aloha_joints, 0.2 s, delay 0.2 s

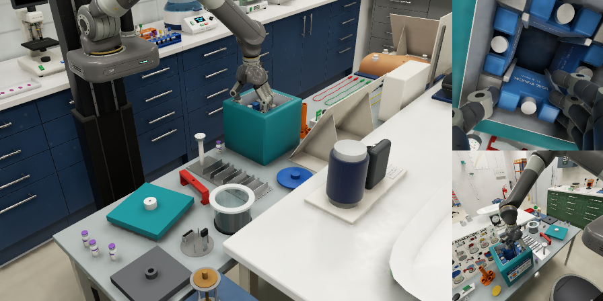R joints -10 54 46 106 -69 53 51, 430 379 191, 0 0 -100, 93 38 0, 67, tips 0 -51 176, 30 40 178, 0 40 178, -30 53 178. Torso joints 918. Camera 1503 -564 868, -68 52 -52, 62 78 -4
[-0.173, 0.946, 0.808, 1.853, -1.212, 0.924, 0.885, 0.44, 0.000, -0.051, 0.176, 0.030, 0.040, 0.178, 0.000, 0.040, 0.178, -0.030, 0.053, 0.178, 0.918]

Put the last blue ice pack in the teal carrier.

[-0.173, 0.945, 0.808, 1.852, -1.210, 0.927, 0.881, 0.43, 0.000, -0.051, 0.176, 0.030, 0.041, 0.178, 0.000, 0.041, 0.178, -0.030, 0.052, 0.178, 0.918]
